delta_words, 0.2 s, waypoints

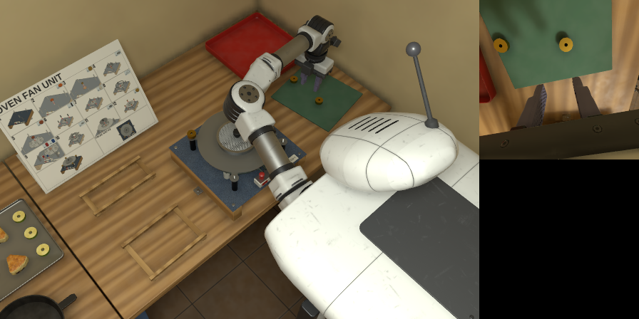R 229 1191 1107, 0 100 0, 78 0 -63, 38. Base. Camera 1311, 0 83 56, 100 0 0

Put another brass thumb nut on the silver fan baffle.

R right 44 down 53 away 17 ccw 23 B500500500
